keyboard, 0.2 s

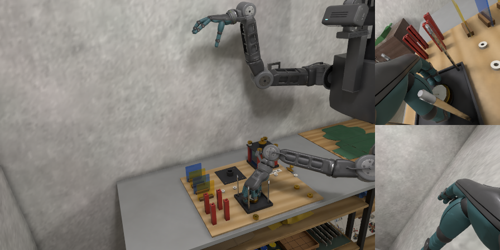R 73 121 1251, -58 80 -13, -78 -59 -19, 96, tips 15 -12 123, 21 106 124, 4 106 125, -13 107 122. L 213 798 967, 0 100 0, 84 0 55, 58, tips 15 -10 124, 24 -83 125, 6 -84 125, -10 -41 66. Base. Camera 830, -4 39 92, 99 10 0

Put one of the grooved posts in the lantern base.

L> r13
